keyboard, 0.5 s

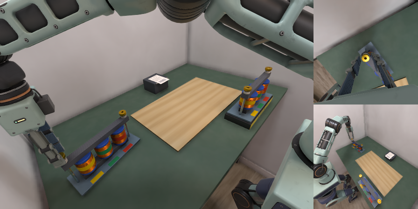R -303 317 257, 0 100 0, -51 0 86, 40. Base. Camera 1276, -5 57 82, 100 9 0

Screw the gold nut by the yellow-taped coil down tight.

> q54
